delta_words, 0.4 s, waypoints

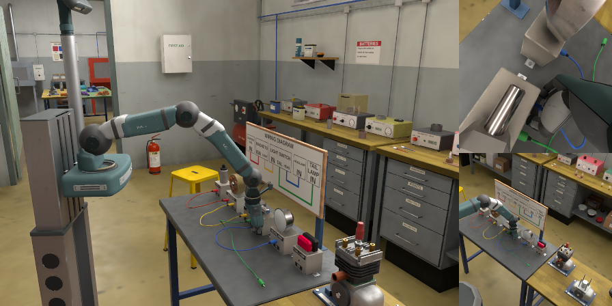R 101 715 1413, -11 80 59, 18 60 -78, 0, tips 17 35 105, 19 56 108, 6 45 63. Base. Camera 1521, 0 27 96, 100 0 0

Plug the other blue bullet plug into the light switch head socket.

R right 8 up 1 away 4 tipaway 0 close 1t503517491i504481487m500501499 B500500500
